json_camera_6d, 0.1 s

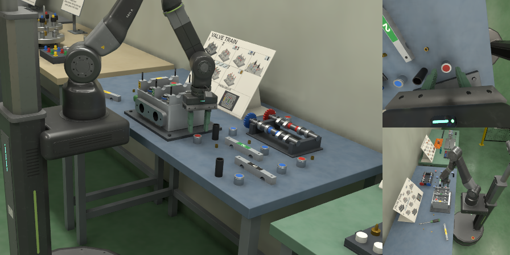R 24 2 1769, -6 93 36, -94 7 -34, 46. Base. Camera 695, 5 -93 -36
{"arm": {"position": [0.024, 0.002, 1.769], "rotation": [0.340, 0.358, -0.870, -0.939, 0.072, -0.337], "gripper": 0.046}, "base": [0.000, 0.000, 0.000]}

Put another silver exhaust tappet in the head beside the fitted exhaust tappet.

{"arm": {"position": [0.023, 0.019, 1.776], "rotation": [0.340, 0.357, -0.870, -0.938, 0.070, -0.338], "gripper": 0.046}, "base": [0.000, 0.000, 0.000]}
